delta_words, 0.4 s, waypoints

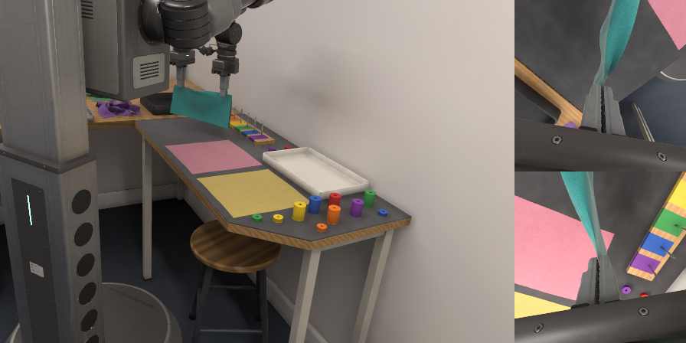R -82 382 1556, 0 100 0, 43 0 90, 2. L -247 382 1636, 0 100 0, -44 0 -90, 2. Base. Camera 563, 4 40 92, 100 -10 0

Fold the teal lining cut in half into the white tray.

R right 18 near 1 ccw 6 close 2 L right 10 near 21 ccw 6 close 2 B500500500
